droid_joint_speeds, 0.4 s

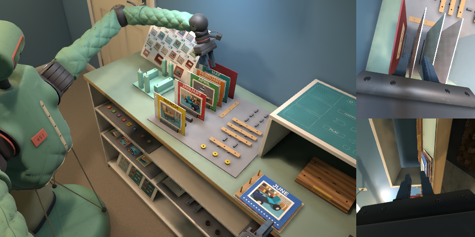R joints 101 41 -124 80 -119 -32 118, 1021 -179 861, 58 82 0, 13 -9 -99, 22. L joints 131 77 -118 106 -78 74 -4, 734 528 992, 37 -21 -91, -51 -86 -1, 31. Torso joints 461. Base. Camera 822 -704 1758, -14 73 -67, 98 20 1

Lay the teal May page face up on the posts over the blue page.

[0.00, 0.00, 0.00, 0.00, 0.00, 0.00, 0.00, 0.80, -0.07, -0.02, -0.01, 0.00, -0.03, -0.08, 0.01, 0.72, 0.000, 0.000, 0.000, 0.000]
